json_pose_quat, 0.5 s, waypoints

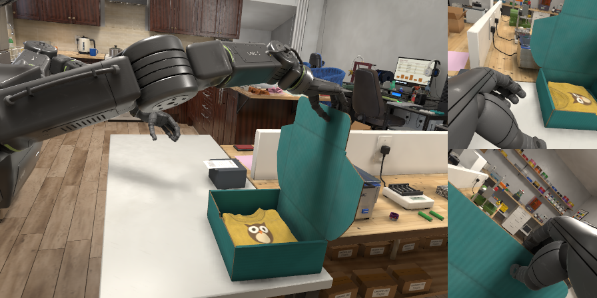R 775 -39 1148, 45 -1 -89, 89 -2 45, 1, tips 13 33 103, 18 46 104, 3 48 104, -11 47 102, -24 52 92. L 430 273 1002, 20 -74 -64, -97 -26 0, 59, tips 12 -4 105, 18 -75 106, 3 -75 105, -11 -75 102, -23 -76 91. Base. Camera 310 -720 1302, 28 91 -31, 96 -27 9
{"right": {"position": [0.775, -0.039, 1.148], "rotation": [0.167, 0.695, 0.680, 0.162], "gripper": 0.001, "thumb": [0.013, 0.033, 0.103], "index": [0.018, 0.046, 0.104], "middle": [0.003, 0.048, 0.104], "ring": [-0.011, 0.047, 0.102], "little": [-0.024, 0.052, 0.092]}, "left": {"position": [0.430, 0.273, 1.002], "rotation": [0.258, 0.719, -0.552, 0.334], "gripper": 0.059, "thumb": [0.012, -0.004, 0.105], "index": [0.018, -0.075, 0.106], "middle": [0.003, -0.075, 0.105], "ring": [-0.011, -0.075, 0.102], "little": [-0.023, -0.076, 0.091]}, "base": [0.000, 0.000, 0.000]}

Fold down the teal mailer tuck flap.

{"right": {"position": [0.763, -0.038, 1.146], "rotation": [0.209, 0.686, 0.668, 0.201], "gripper": 0.000, "thumb": [0.013, 0.041, 0.101], "index": [0.018, 0.043, 0.103], "ring": [-0.011, 0.045, 0.102], "little": [-0.023, 0.049, 0.092]}, "left": {"little": [-0.023, -0.077, 0.091]}}
